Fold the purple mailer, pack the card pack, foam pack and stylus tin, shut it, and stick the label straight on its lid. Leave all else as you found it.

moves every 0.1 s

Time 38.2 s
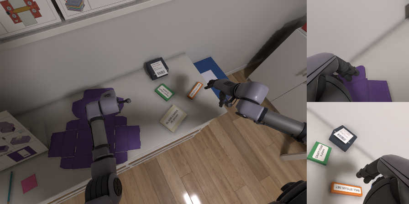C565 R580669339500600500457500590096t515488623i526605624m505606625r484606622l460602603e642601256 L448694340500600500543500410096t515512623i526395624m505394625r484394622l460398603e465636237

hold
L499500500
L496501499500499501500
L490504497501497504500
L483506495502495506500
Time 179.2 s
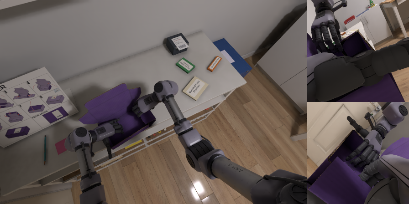C565 R486698325475597506415481450044t514515624i523576625m505572624r486586622l466577608e545646263 L448710294524597506423523441072t620504540i524418625m505416622r486418620l458388596e455649213

Rt503521497i499489499m500497500r500497500l500498501
R503502500t500502500i500499500m500499500r500499500l500499500
Rt500499500i500499500m500501500r500501500l500501500 Ll500499499
R504502501i500499500
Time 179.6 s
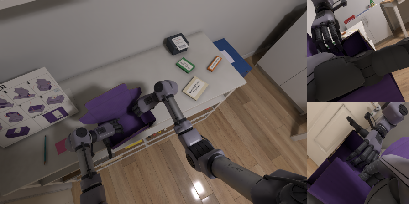C565 R487698325476597506415482450050t514512624i523578625m505574625r486587622l466577608e545646263 L448710294524597507423523441072t620504540i524417625m505416622r486418620l458388596e456649212

R505502501t500501500i500499500r500501500l500502500 Lm500500501
R505502502t500501500i500499500m500501500
R505502502t500498500i500502500m500504500r500504500l499505500
R505502502t501494500i501505500m500511500r499508500l498510501 L502516496
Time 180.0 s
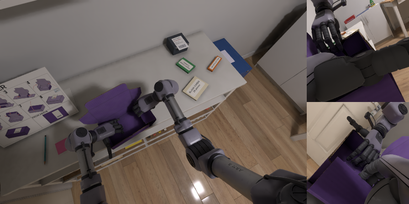C565 R487698326477597505415482450053t514511624i524582625m505577625r485590622l465579608e545646264 L448710294524597507423523441072t620503540i524417625m505416622r486418620l458389597e456649212

R505498502t501494500i501506500m500513500r499508499l498509501
R504489501t501497500m500511499r499506499l499505501
R505480502498499499500t500501500i500502500m500502500r500501500l500502500
R507476501496498500500i500499500m500498500r500497500
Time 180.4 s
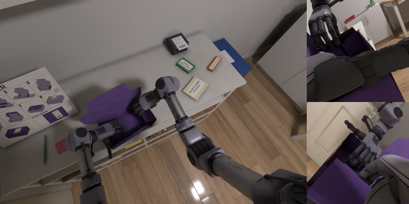C565 R489692327478598503415483450066t515507624i524588625m505589625r485598622l463588609e545646265 L448710294524597507423523441072t620504540i524417625m505416622r486418620l458388596e456649212

R509474500492497501500t500501500r500495500l500499500 Lr500501501
R512472498487496502500m500498500r500496500l500498500
R517475501485496503500i500499500r500497500
R524481508488497504500r500497500l500499500
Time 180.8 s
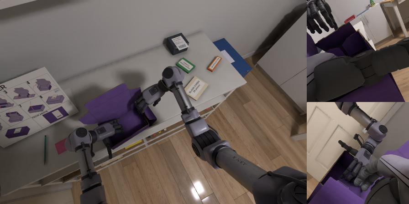C565 R495681326475596485419471450064t515507624i524586625m505586625r485593621l464587609e550643272 L448710294524597507423523441072t620503540i524416625m505416622r486418620l458388596e456649212

R532488515491498504500r500497500
R536495519494499504500r500497500
R536502521497499504500r500497500
R534512521497500504500r500497500
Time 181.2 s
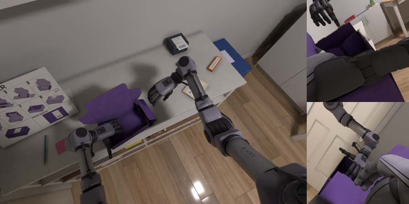C565 R509680335469592477422462451064t515507624i524586625m505586625r485589621l464586609e561638283 L448710294524597507423523441072t620504540i524417625m505416622r486418620l458388596e456649212

R528521518497500504500r500497500
R522528514497500504500
R515526508498500504500
R508515503
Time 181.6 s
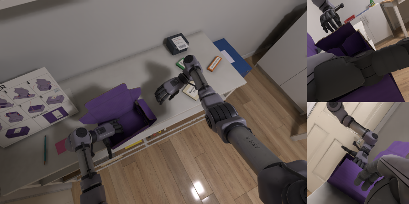C565 R517690340463589473425454453064t515508624i524586625m505586625r486587621l464586609e561629293 L448710294524597507423523441072t620504540i524417625m505416622r486418620l458388596e456649212

hold
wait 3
R501501499
R502501499
R502501499
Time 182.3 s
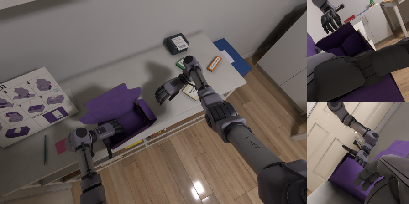C565 R517690340464589473424455453064t515508624i524586625m505586625r486587621l464586609e561628294 L448710294524597507423523441072t620504540i524417625m505416622r486418620l458388596e456649212

hold
hold
R491496493498500503500t500499500i500501500m500501500r500501500l500501500
R481492487496500506500t500496500i500504500m500505500r500504500l499504500
R476492483495500507500t500492500i501508500m500508500r499507500l499506498
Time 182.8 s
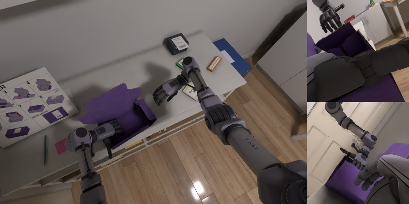C565 R513688337460587471426451454066t515506624i524587625m505587625r486588621l463588609e561630292 L448710294524597507423523441072t620503540i524416625m505416622r486418620l458388596e456649212

R475492483495500507500t500490500i501510500m500510500r499509500l498507498
R474496482497500505500l499506498 Lr500500501
R474501483
R475504483
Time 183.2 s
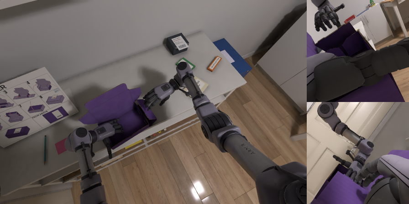C565 R501686329454583467430444456086t515497624i525597625m505597625r485597622l462596606e558636285 L448710294524597507423523441072t620504540i524416625m505416622r486418620l458388596e456649212

R476506483
R483511487
R491517492
R491515494 Lr500501500
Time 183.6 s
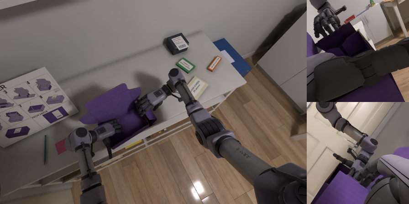C565 R493691323454582467430443456086t515496624i525597625m505597625r485597621l462596606e553638282 L448710294524597507423523441073t620503540i524416625m505416622r486417620l458388596e456649212

R490510493
R488504491501500498500
R488499491
R488495490502500497500
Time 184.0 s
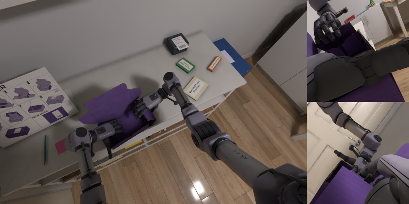C565 R487693320455583468429445456086t515496624i525597625m505597625r485597621l462596606e549639279 L448710294524597506423523441073t620504540i524416625m505416622r486417620l458388596e455649212

R488492491502500496500
R487493490502500496500t501501500
R487495491503500496500
R492498493
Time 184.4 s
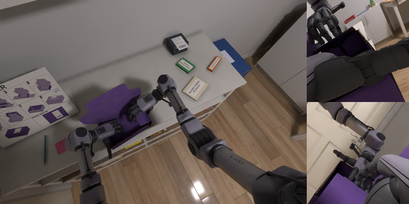C565 R481691316461587471426451454088t515494624i525597625m505597625r485597621l462596606e546642272 L448710294524597506423523441073t620503540i524416625m505416622r486417620l458388596e455649213

Rt501503501
Rt500504501
hold
Rt500505501
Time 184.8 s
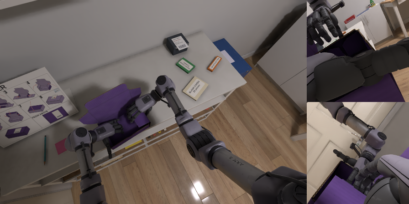C565 R481690316461588472426452453088t515495624i525597625m505597625r485597621l462596606e545642271 L448710294524597506423523441073t620504540i524416625m505416622r486417620l458388596e455649212

Rt500502500i500497500m500497500r500497500l500498501
R502501500500500499500t500501500i499494500m500494500r501494500l501496502
R503502501i499491500m500491500r501491500l502493503
R503502501500500499500i499490500m500490500r501490500l502491502
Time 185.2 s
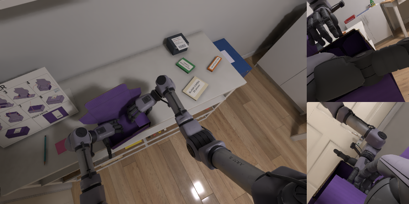C565 R481691316462588472426452453082t515495624i525591625m505591625r485591621l463592608e545642272 L448710294524597506423523441073t620504540i524416625m505416622r486417620l458388596e455649212

R503502500i499489500m500489500r501490500l502490501
R503502500501500499500i499489500m500489500r501489500l502490500
R504502500t500504501i500499500m500501500r500495500l501496500
R504502500t501519502i500496500m500501500
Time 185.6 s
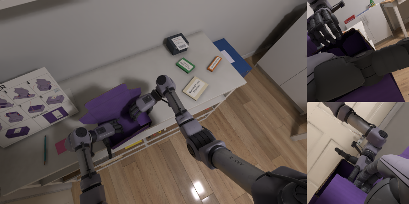C565 R482691317463589473425454453071t515494624i524580625m505580625r486580622l465580609e546642272 L448710294524597506423523441073t620504540i524416625m505416622r486417620l458388596e455649212

R504503501500500499500t502534500i499491499m500498499r500498500
Rt502540498i499484498m500493499r500495500
R502502499t502536498i499483498
R503502499500500500500t502536497i499481497m500492499r500493499l501497500
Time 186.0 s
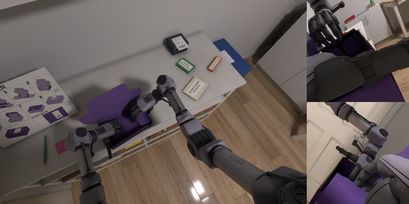C565 R483692318464589473424455453064t515501625i523579625m505580625r486581622l465580609e546642272 L448710294524597506423523441072t620504540i524416625m505416622r486418620l458388596e455649212

R503502499t502536497i499485498r501493499
R503502498500499500500i499486497m500494499
R502502498500499500500t502536496r500493499
R502502498500499500500
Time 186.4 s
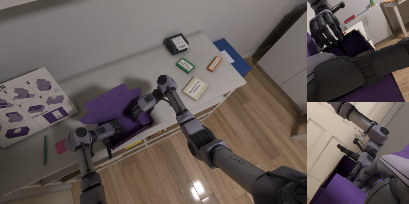C565 R484693318465590474423456453061t515501625i523577625m505578625r486579622l466577609e546642272 L448710294524597506423523441072t620503540i524416625m505416622r486418620l458388596e455649212

R502502497501499499500
R500502496502499496500
R498504495504499492500
R496505494506499490500
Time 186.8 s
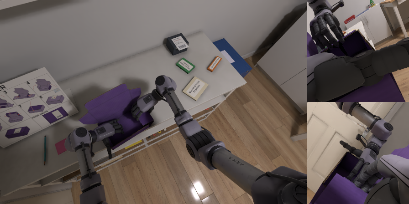C565 R485694318470593477421462451059t515504625i523577625m505578625r486579622l466577609e544643271 L448710294524597506423523441072t620504540i524416625m505416622r486418620l458388596e455649212

R496507493507500488500
R496509493507500489500
R497512494506499491500t501530497i499486498m500495499r500492499
R499516495504499492500
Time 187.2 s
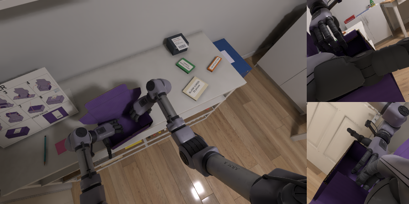C565 R484698318487599489416484448052t515509624i523575625m505575624r486578622l465578609e537643265 L448710294524597506423523441072t620503540i524416625m505416622r486418620l458388596e455649212

R501518496503499493500
R502517495t502528497i499489498m500499500r500496500
Rt501529495i499486497m500497499r500496499
Rt502534492i498480496m500491499l502492501
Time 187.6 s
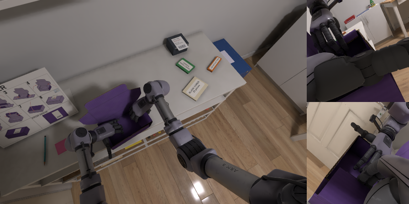C565 R483699318490599495416488446047t516512625i523574625m505573624r487577622l465581608e536644263 L448710294524597506423523441072t620504540i524417625m505416622r486418620l458388596e455649212

Rl502489501
Rl503487501
Rt501530494i499484497m500496499
Rt500503500i500504500m500508500r499508500l500501501
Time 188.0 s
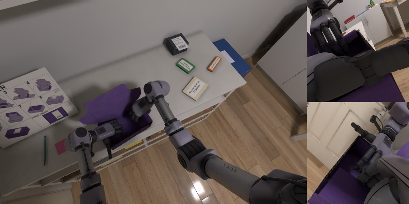C565 R483699318488599496417488446044t516511624i523572625m505568624r487576621l465579608e536644263 L448710294524597506423523441072t620504540i524417625m505416622r486418620l458388596e455649212

Rt500501500i501514501m500510501r499514501l498509499
Rt500501500i501514501m500514503r499514501l498512498
Ri501514500m500514502r499514499l498512497
Ri501509500m500514501r499512499l498511496 Li500501500
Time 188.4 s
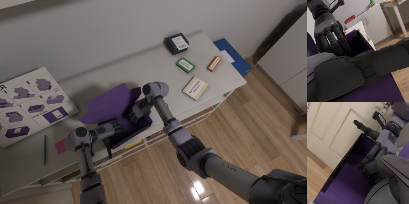C565 R484702317492599492416489447062t516511624i524589626m505585626r485594621l462595606e536643264 L448710294524597506423523441073t620503540i524416625m505416622r486417620l458388596e455649213

Ri500504500m500514500l498511495
Ri500501501m500513499r500505500l498509495
Ri500501501m500512498r500504501l499503499
Ri500499501m500510498l500498502
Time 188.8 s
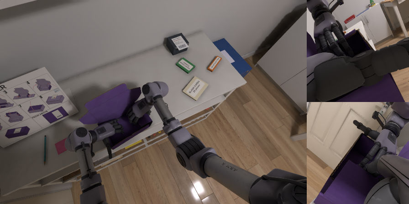C565 R484702317493599492416490447072t516511624i525594626m505602625r484602622l460604602e535643264 L448710294524597506423523441073t620504540i524416624m505416621r486417619l458388596e456649212

Ri500499501r500504500
Ri500500501l500499501
Ri500502500
Ri501506499l500501499 Lm500500501
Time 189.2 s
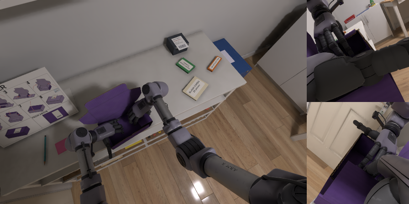C565 R484702317493599492416490447077t516510624i525596627m505606624r484605622l460602603e535643264 L448710294524597506423523441072t620503540i524416624m505416621r486417619l458388596e456649212

R501500500i501509498l500502499
R503496501497500504500
R504492503494500509500i501507498l499504497
R506490504492501513500i501507497l499504497 Li500501500m500501501
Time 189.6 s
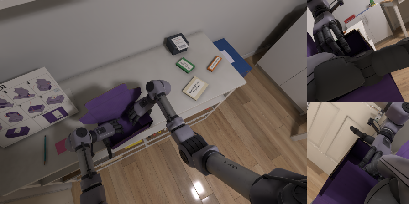C565 R484700317487598487417482447081t516510624i526606624m505606624r484605621l460604602e538643267 L448710294524597506423523441073t620504540i524416624m505416621r486417619l458388596e456649212

R506490504491501514500l500501499
R506490504490500515500l499504497
R505489504491500515500i500502499 Li500500501
R504490503492500513500
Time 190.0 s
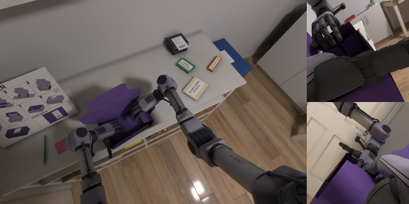C565 R485695319464589473424455452086t516506624i526608624m505606624r484605621l460605601e546641274 L448710294524597506423523441073t620504540i524416624m505416621r486417619l458388596e456649212

R502492501494500509500i500497501l500499500
R497495498
R494497495500500499500i500499500l500501499
R491498493502500496500i500504499l499504497
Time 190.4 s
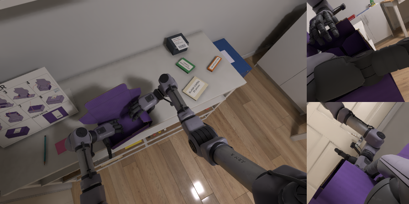C565 R484692318460587471426451453086t516504624i526604625m505606624r484605621l460602603e547641275 L448710294524597506423523441073t620504540i524416624m505416621r486417619l458388596e455649212

R491499493502500496500i501506498
R494500495i501506498l499504497
hold
Ri499493503l500501499
